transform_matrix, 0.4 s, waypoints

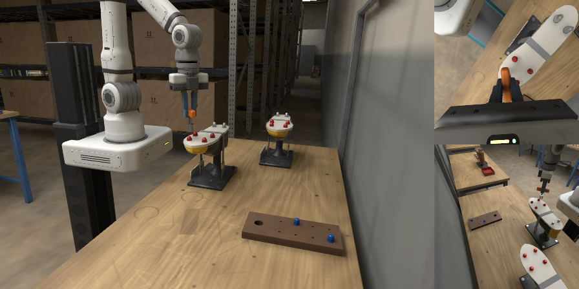R 366 -82 267, 1 1 -100, 75 66 1, 15. Camera 717 -894 442, -29 91 -30, 95 31 0
matrix: -0.661 0.750 0.005 0.366 0.750 0.661 0.006 -0.082 0.001 0.008 -1.000 0.267; gripper: 0.015

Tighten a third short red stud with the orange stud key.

matrix: -0.999 -0.033 -0.001 0.366 -0.033 0.999 0.007 -0.063 0.001 0.007 -1.000 0.267; gripper: 0.000
